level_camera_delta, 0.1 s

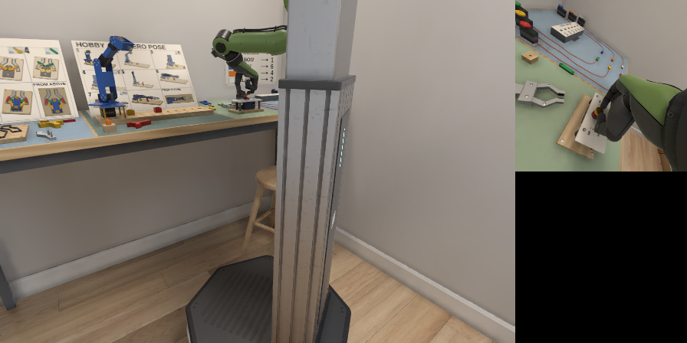R -45 126 1157, -1 100 2, 82 -1 57, 3, tips 16 34 106, 18 58 108, 6 44 66, -10 42 59. Base. Camera 990, 0 37 93, 100 0 0

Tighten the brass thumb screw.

R499502502500500500501t500499500i500500500m500500500r500500500 B500500500
